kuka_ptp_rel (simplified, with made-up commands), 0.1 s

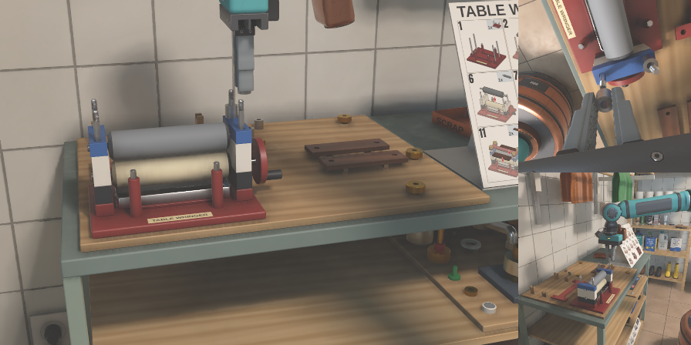R joints -25 13 85 0 82 125, 722 307 953, 0 0 -100, 98 -18 0, 16. Camera -106 592 1149, 88 -32 -35, -35 -94 -1

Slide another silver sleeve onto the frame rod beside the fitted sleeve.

GRIP(11.6)
